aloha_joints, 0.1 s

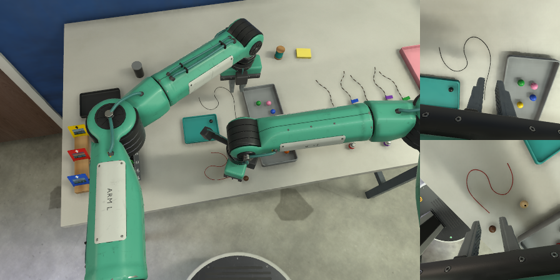R joints 91 12 -101 106 -93 80 22, 468 50 62, 0 0 -100, 95 -31 0, 31. L joints 87 12 -91 62 88 -88 55, 719 38 85, -1 1 -100, 8 -100 -1, 18. Torso joints 629. Camera 204 126 863, 40 -1 -92, -1 -100 0
[1.511, 0.201, -1.580, 1.082, 1.532, -1.533, 0.965, 0.17, 1.580, 0.212, -1.754, 1.843, -1.617, 1.393, 0.384, 0.28, 0.629]

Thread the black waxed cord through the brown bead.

[1.486, 0.180, -1.603, 1.049, 1.520, -1.491, 0.954, 0.17, 1.570, 0.210, -1.763, 1.839, -1.629, 1.386, 0.411, 0.28, 0.632]
